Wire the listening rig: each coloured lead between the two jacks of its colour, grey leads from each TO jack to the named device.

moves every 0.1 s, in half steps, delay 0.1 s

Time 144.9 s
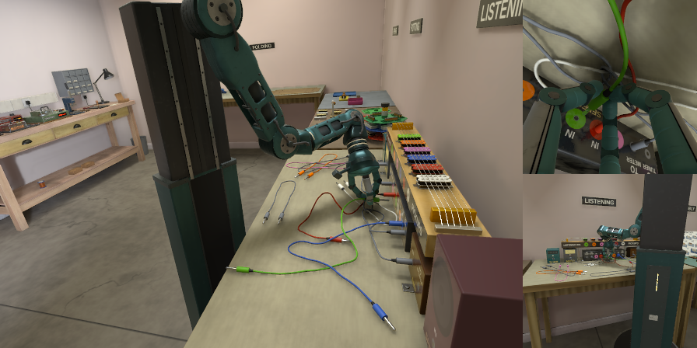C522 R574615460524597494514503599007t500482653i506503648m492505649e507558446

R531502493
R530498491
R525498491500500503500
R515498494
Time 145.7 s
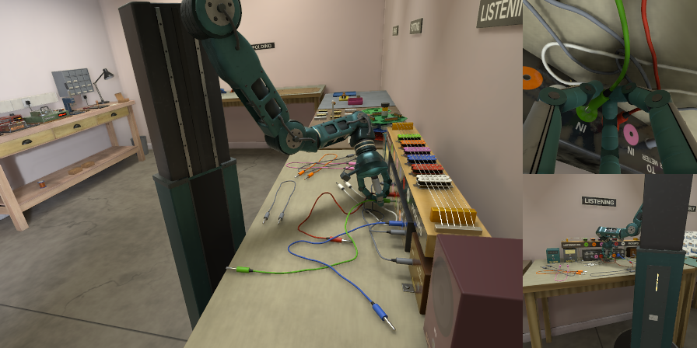C522 R580616458525597492515504599007t500482653i506503648m492505649e511555448

R503500500t500516492i490494494m512493493
R499500502t500506496i502501500m500500499
R499500502498498499500t500499499i510506504m492505503
Rt500499499i512507504m491505503
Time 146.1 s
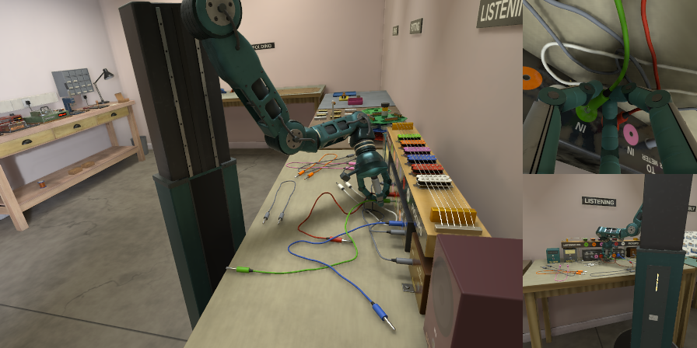C522 R580616458526596492515504599011t500481653i508505649m490506650e511555448

R500500500497498495500i512507504m491505503
R499500502495498491500i505503502
R497500500491498488500i501500500m499501500
R497500500491498485500
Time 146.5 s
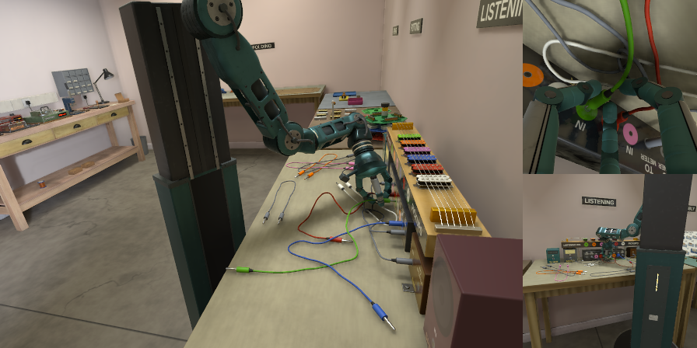C522 R580616458531595489513507599025t500480652i518511653m482510653e509556448

R499500502490496484500
R499500502490496484500
hold
R500500500498500496500
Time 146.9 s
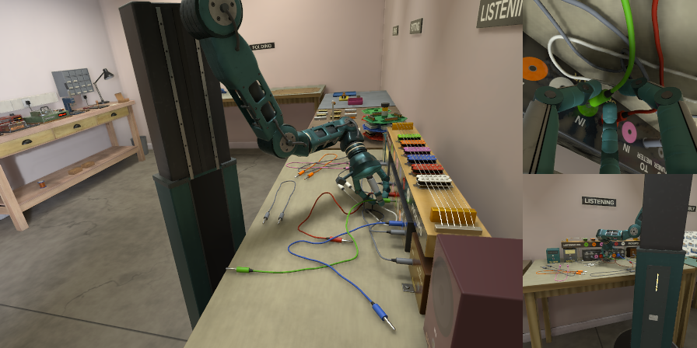C522 R580616458540590484512512598024t500480652i518510652m482510652e505558448

hold
hold
R503498500502502504500i498499500m502499500
R504496501501506508500t500499500i496498500m504498500
Ri496498500m504498500
